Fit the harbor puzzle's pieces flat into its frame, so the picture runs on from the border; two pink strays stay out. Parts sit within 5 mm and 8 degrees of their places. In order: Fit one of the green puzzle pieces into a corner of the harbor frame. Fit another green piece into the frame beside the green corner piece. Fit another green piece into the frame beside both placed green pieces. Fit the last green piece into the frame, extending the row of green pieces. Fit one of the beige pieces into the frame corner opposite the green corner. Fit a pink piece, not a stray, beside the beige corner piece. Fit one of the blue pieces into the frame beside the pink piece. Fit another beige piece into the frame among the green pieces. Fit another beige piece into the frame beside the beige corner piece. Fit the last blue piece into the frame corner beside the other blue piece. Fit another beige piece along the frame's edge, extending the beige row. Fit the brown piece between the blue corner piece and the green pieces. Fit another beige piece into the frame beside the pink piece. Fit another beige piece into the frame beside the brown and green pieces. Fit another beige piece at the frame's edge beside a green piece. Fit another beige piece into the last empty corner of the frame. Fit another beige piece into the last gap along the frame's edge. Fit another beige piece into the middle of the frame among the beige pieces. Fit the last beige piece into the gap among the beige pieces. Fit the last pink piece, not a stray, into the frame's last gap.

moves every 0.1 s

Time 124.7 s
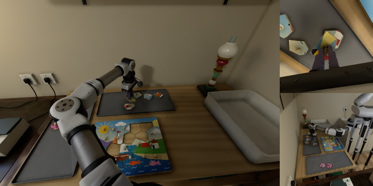C539 R487622388500600500466500406011e444570310

R531499443499451500500
R531501443499451499500
R531502442499451499500
R531504442500451499500
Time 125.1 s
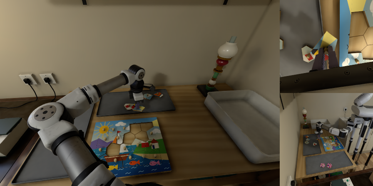C539 R499622365500600500532500405011e436568302

R530505444500452500500
R527506450499457500500
R523507459499464499500
R516515471499474499500
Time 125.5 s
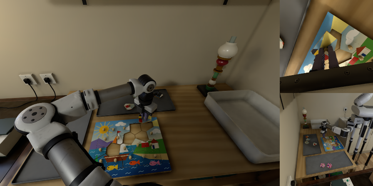C539 R510625346500600500578500437011e434565297

R511521481499483499500
R505517491
R502507497500497500500
hold
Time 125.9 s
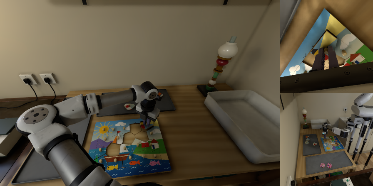C539 R511630343500600499584499446011e433566297

hold
hold
R500507500500501500500
R500514500
R501514501
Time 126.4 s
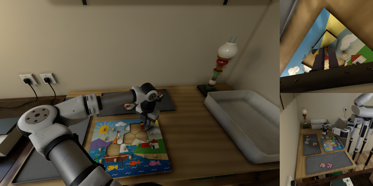C539 R511633342500600499584500445011e433567298

R502508502
hold
hold
R500500500
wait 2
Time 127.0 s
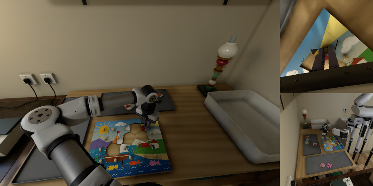C539 R512635343500600499584500445011e434568298

R500500500500500500516
hold
hold
hold
hold
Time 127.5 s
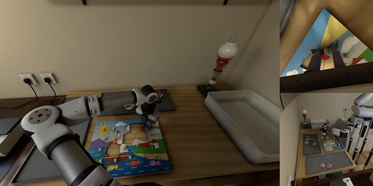C539 R512635343500600499584500445027e434568298

hold
R500494500
R500483500
R500476505500501500500
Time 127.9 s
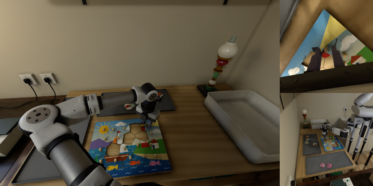C539 R512631343500600500584500445027e434567298

R501477514500503500500
R502483528500507500500e511498513
R504489543500511500500
R504493554500514500500
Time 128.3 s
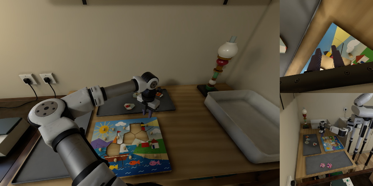C539 R513624356500600499577499436027e438565302

R505495562500515500500
R505497566500516500500
R505499567501517500500
R505501568501517500500
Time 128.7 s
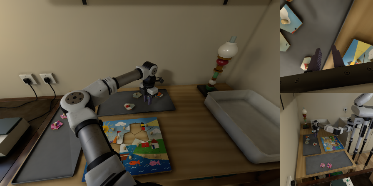C539 R515623382500600499560499420027e451567315

R504503568501517500500
R504505563501516500500
R504506555501514500500
R503506543501511501500
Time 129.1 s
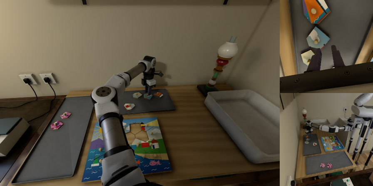C539 R516625406501600498543498410027e469569327

R502507529502507501500
R501506517502504501500
hold
hold
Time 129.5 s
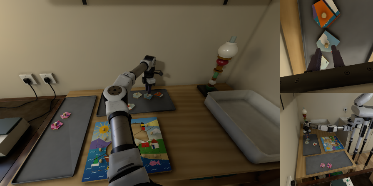C539 R517627412499600500538500407027e478571330

hold
R499512500
R499522500
R499526500
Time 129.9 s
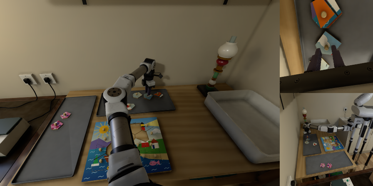C539 R516632412499600500538500407027e478573330

R499520500500500499473
R499512500
hold
hold
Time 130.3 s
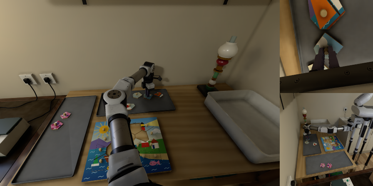C539 R516636412500600500538500407011e477576330

hold
hold
R500498500
R500490500
R500480498500499500500
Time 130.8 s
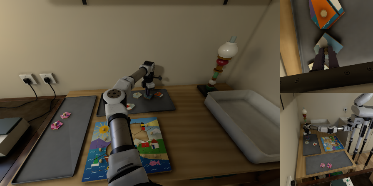C539 R516634412500600500538500408011e477575330

R498471492500494500500
R495470484499487500500
R492477474499477500500
R490488464499469500500
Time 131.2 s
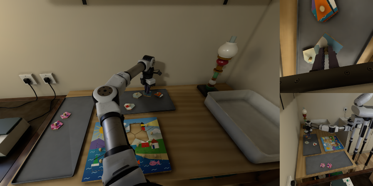C539 R514624404500600500558500419011e471569327

R487494456500462500500
R485496451500458500500
R485496449499456500500e457495471
R486498449499456500500e462495471
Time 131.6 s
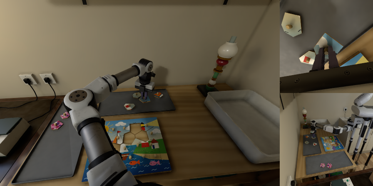C539 R509622385500600500593500464011e453566317

R486500449499456500500
R485501449499456500500
R485501449499456499500
R485503449499456499500
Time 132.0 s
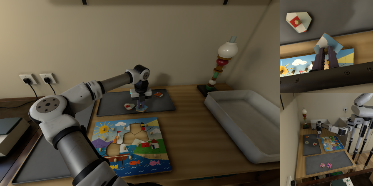C539 R503622364500600500597500523011e439562303

R486505449499456500500
R486505450499457500500
R488505455500462500500
R489506463500468500500
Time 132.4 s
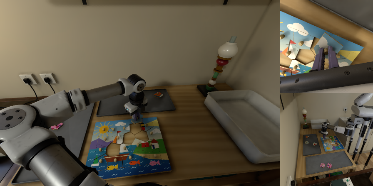C539 R497624346500600500570500571011e429558288

R492514474499477500500
R495521484499485500500
R498517492500493500500
hold
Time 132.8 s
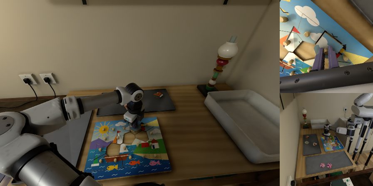C539 R496630339500600500555500583011e426558283

hold
hold
hold
R500508501
R500514501500499500500
